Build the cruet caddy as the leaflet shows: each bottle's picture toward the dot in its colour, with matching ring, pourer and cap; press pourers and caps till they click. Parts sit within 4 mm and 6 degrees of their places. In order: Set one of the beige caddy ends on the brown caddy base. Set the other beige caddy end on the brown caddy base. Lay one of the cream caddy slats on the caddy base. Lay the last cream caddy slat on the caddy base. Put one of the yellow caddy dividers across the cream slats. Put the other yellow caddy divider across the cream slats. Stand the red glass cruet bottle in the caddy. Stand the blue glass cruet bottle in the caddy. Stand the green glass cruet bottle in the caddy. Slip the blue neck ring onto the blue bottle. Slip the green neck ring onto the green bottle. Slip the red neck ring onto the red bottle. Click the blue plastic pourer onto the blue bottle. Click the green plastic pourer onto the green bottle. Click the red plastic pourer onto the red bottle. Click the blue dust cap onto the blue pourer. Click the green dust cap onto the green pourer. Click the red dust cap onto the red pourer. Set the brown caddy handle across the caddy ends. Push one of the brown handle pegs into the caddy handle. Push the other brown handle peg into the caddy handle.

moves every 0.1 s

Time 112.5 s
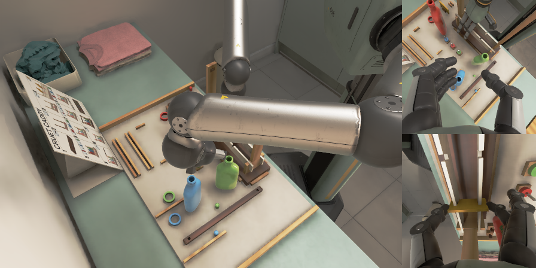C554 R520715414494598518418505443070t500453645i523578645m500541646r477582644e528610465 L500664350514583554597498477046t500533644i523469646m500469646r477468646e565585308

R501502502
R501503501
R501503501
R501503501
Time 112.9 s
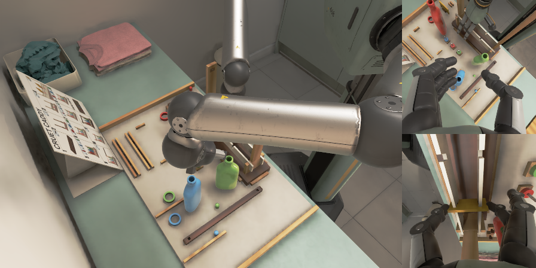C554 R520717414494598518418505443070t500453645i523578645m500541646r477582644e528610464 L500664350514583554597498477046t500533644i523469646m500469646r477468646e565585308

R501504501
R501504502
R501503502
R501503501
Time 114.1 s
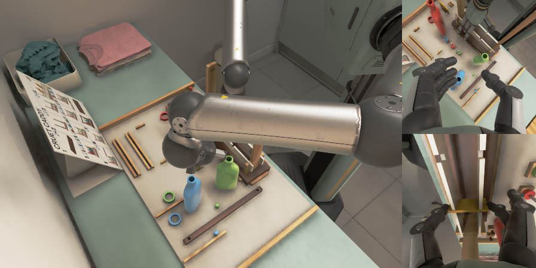C554 R520718414493598518418505443070t500453645i523578645m500541646r477582644e528612464 L500664350514583554597498477046t500533644i523469646m500469646r477468646e565585308

Rt500508499m500489499
Rt500499500m500500501r500501500
Rm500501500r500501500
hold
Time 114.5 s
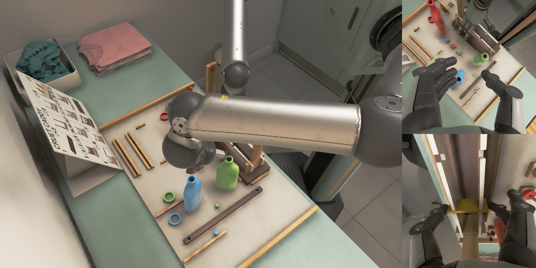C554 R520719414494598518418505443074t500451645i523578645m500543647r477583644e528612464 L500664350514583554597498477046t500533644i523469646m500469646r477468646e565585308

R501500501t500499501
Rt500498501m500501500
R501498501t500498501m500502500
R501494501
R501488501499499500500t500495500i500507496m500504500r500506497
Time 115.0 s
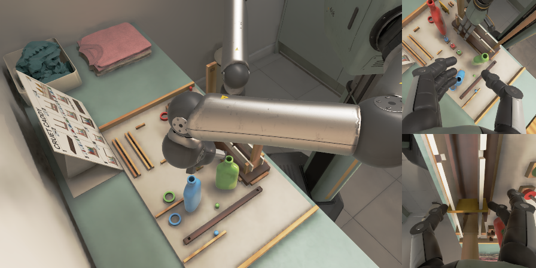C554 R520719414494598518418505443077t500449646i523578645m500544646r477582644e528612464 L500664350514583554597498477046t500533644i523469646m500469646r477468646e565585308

R501479501499496500500t500491500i500514492m500509500r500511493e498482503
R501469501500493499500i500516491m500510500e499468499
R501458501500488497500t500494499i500516490r500512491e500452500
R502451501499483496500i500512491r500512490e502451503
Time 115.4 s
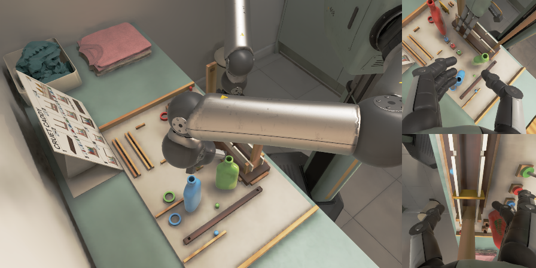C554 R520706414494599516425506434095t500441646i523595636m500554647r477591639e527598466 L500664350514583554597498477046t500533644i523469646m500469646r477468646e565585308

R502447502499479496500t500500499r500510492e504450508
R504450505499478496500i500504496r500507494e506453510
R508461513499480496500t500502500r500504496e505462516
R514474521499484497500t500502500r500503497
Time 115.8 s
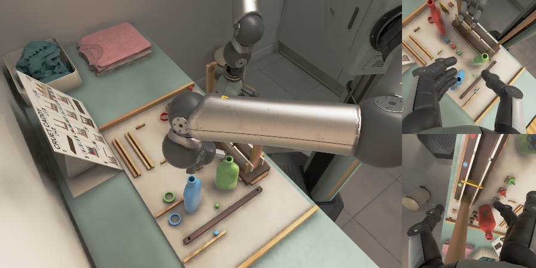C554 R521687415494599513446508416096t500441645i523601630m500555647r477600631e529578471 L500664350514583554597498477046t500533644i523469646m500469646r477468646e565584308

R521490532500489498500t500502500i500501499
R526504541500492498500t500502500
R525513547500494498500
R521518551500495499500e495506538
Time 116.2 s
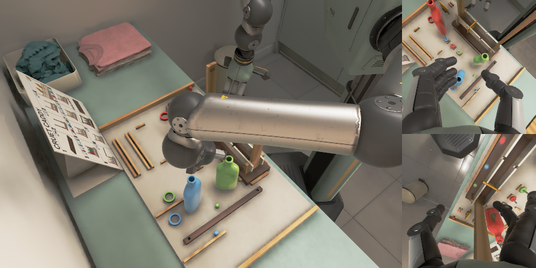C554 R531685432495599511462509408094t500443645i523602629m500555647r477602629e528575486 L500664350514583554597498477046t500533644i523469646m500469646r477468646e564585308

R512520553500494499500e496512543
R502521554500492499500e498516548
R491522555499491499500e502515553
R484521554499490498500e507511553
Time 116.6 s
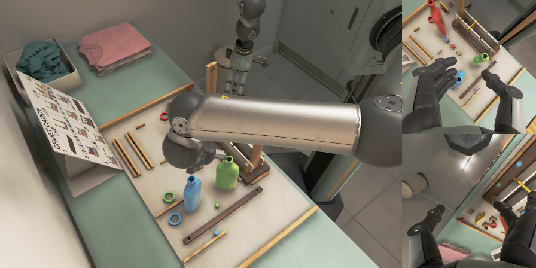C554 R533695455496599510473508404094t500443645i523602629m500555647r477602629e527581507 L500664350514583554597498477046t500533644i523469646m500469646r477468646e565585308

R480521551499489498500e510519553
R476520544499489499500e511526549
R470518529499488499500e508528534
R463516513500487499500e501522511
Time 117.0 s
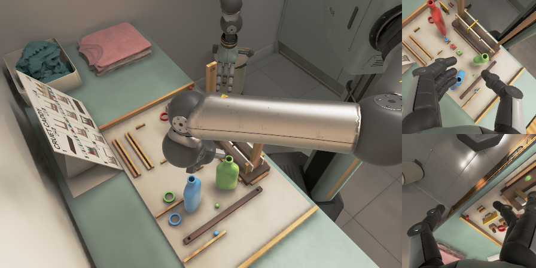C554 R522704474497600507491507401094t500443645i523602629m500555647r477602629e532590528 L500663351514583554597498477046t500533644i523469646m500469646r477468646e565585308

R456513495500486499500e493513488
R451510480499485499500e488507473
R449509474498484500500e486507462
R450510474498483500500
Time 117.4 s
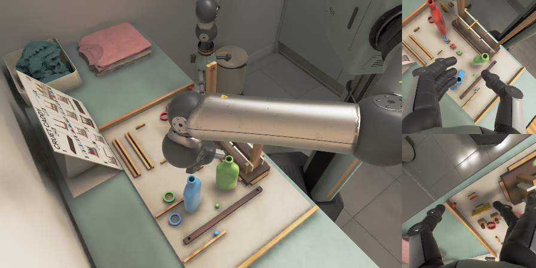C554 R504709469498600506510506401094t500443645i523602629m500555647r477602629e528595518 L500664350514583554597498477046t500533644i523469646m500469646r477468646e565584308

R458512478498481499500
R468513484498479499500
R480513490498478500500
R490512496498480500500
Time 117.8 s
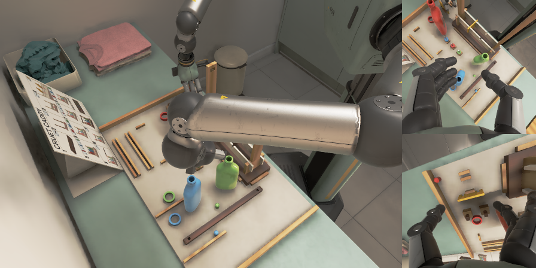C554 R486715460499600503543503410094t500443645i523602629m500555647r477602629e524599505 L500664350514583554597498477046t500533644i523469646m500469646r477468646e565584308

R497509499498484500500
R499506500498489500500
R501503501
hold
